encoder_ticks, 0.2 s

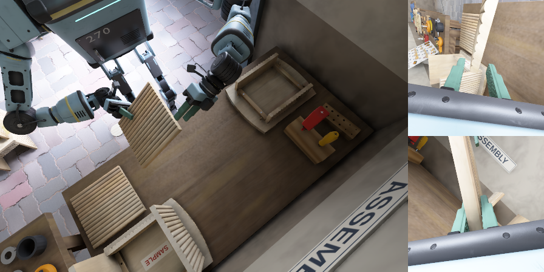R joints 59 46 -98 125 -79 -72 51, 408 -106 158, 91 34 24, 0 -57 82, 18. L joints 98 35 -71 85 117 -59 -142, 570 45 265, 1 -83 -56, 1 56 -83, 38. Torso joints 434. Base. Camera 872 -17 880, -31 13 -94, 54 84 -6
2716,2572,937,3467,1146,1223,2627,18,3166,2444,1243,3011,3379,1376,432,38,434,0,0,2048

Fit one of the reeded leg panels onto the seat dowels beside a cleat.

2716,2570,937,3464,1134,1219,2632,0,3170,2454,1235,3034,3380,1387,443,38,434,0,0,2048
